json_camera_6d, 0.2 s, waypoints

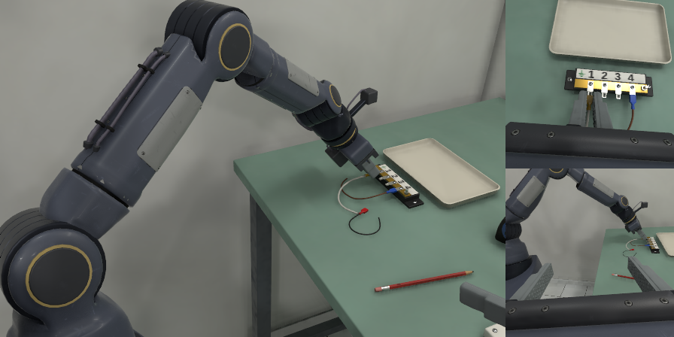R 263 107 552, -58 -22 78, 81 -29 51, 110. L 241 1 1094, 57 52 63, 39 50 -77, 9. Camera 641, -1 -83 -55
{"right": {"position": [0.263, 0.107, 0.552], "rotation": [-0.116, -0.930, -0.349, 0.807, -0.293, 0.513], "gripper": 0.110}, "left": {"position": [0.241, 0.001, 1.094], "rotation": [0.722, -0.687, -0.081, 0.392, 0.504, -0.770], "gripper": 0.009}}

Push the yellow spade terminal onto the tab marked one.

{"right": {"position": [0.264, 0.107, 0.552], "rotation": [-0.115, -0.930, -0.349, 0.807, -0.292, 0.512], "gripper": 0.110}, "left": {"position": [0.248, -0.001, 1.095], "rotation": [0.715, -0.693, -0.089, 0.393, 0.505, -0.768], "gripper": 0.000}}
